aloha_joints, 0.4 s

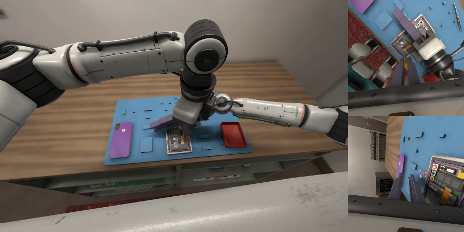R joints 56 46 -83 104 -60 30 -157, 414 27 56, 4 90 -43, -2 -43 -90, 20. L joints 87 -1 -82 97 88 -98 153, 340 -83 136, 1 0 -100, 82 -57 1, 10. Torso joints 401. Base. Head -8 54. Camera 142 -10 500, 58 -8 -81, -13 -99 0
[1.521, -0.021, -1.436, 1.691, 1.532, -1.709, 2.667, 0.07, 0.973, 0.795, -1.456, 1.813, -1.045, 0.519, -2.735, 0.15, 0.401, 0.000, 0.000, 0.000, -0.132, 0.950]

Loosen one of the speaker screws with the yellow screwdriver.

[1.523, -0.018, -1.428, 1.691, 1.536, -1.714, 2.226, 0.00, 0.973, 0.795, -1.456, 1.813, -1.045, 0.519, -2.735, 0.15, 0.401, 0.000, 0.000, 0.000, -0.134, 0.949]
